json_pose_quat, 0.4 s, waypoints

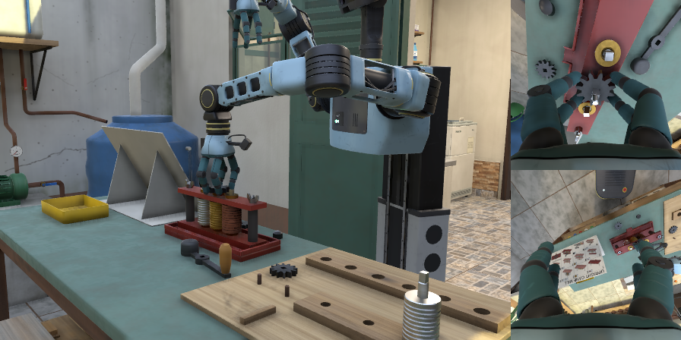R 349 -218 530, 0 0 -100, 0 100 0, 112, tips 19 -66 131, 19 66 131, -19 66 131, -19 -66 131. L 505 52 141, 0 0 -100, 74 68 0, 37, tips 19 26 131, 19 -27 131, -19 -26 131, -19 27 131. Base. Camera 780 1183 363, -31 -94 -15, -95 31 0
{"right": {"position": [0.349, -0.218, 0.530], "rotation": [0.001, 0.000, -1.000, -0.001], "gripper": 0.112, "thumb": [0.019, -0.066, 0.131], "index": [0.019, 0.066, 0.131], "middle": [-0.019, 0.066, 0.131], "ring": [-0.019, -0.066, 0.131]}, "left": {"position": [0.505, 0.052, 0.141], "rotation": [0.002, -0.402, -0.916, 0.000], "gripper": 0.037, "thumb": [0.019, 0.026, 0.131], "index": [0.019, -0.027, 0.131], "middle": [-0.019, -0.026, 0.131], "ring": [-0.019, 0.027, 0.131]}, "base": [0.000, 0.000, 0.000]}

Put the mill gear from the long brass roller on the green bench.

{"left": {"position": [0.506, 0.053, 0.159], "gripper": 0.021, "thumb": [0.019, 0.015, 0.127], "index": [0.019, -0.008, 0.125], "middle": [-0.019, -0.008, 0.125], "ring": [-0.019, 0.008, 0.125]}}
